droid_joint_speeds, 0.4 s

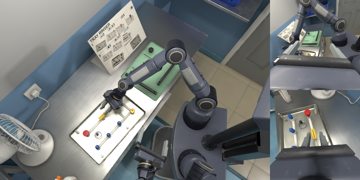R joints 1 42 9 95 36 15 97, 612 -45 114, 48 55 -68, 75 -66 1, 31. L joints -16 -4 -18 111 48 85 52, 321 99 376, -9 -94 -33, -92 21 -34, 110. Torso joints 580. Camera 390 261 1217, 6 -39 -92, -98 -20 2

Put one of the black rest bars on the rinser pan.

[0.22, -0.37, 0.17, 0.56, 0.25, -0.65, 0.17, 0.72, 0.00, 0.00, 0.00, 0.00, 0.00, 0.00, 0.00, 0.00, 0.000]
